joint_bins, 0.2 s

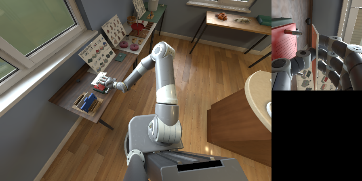R joints 11 65 42 121 -24 -56 -13, 556 439 897, 45 86 -24, 11 21 97, 0, tips 0 -12 176, 30 9 178, 0 9 178, -30 10 178. Torso joints 751. Base. Camera 7 150 1604, 51 -5 -86, -9 -100 0

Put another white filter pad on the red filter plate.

135 151 125 121 109 105 132 0 128 128 128 128 128 128 128 128 128 128 128 128 128 128 128 128
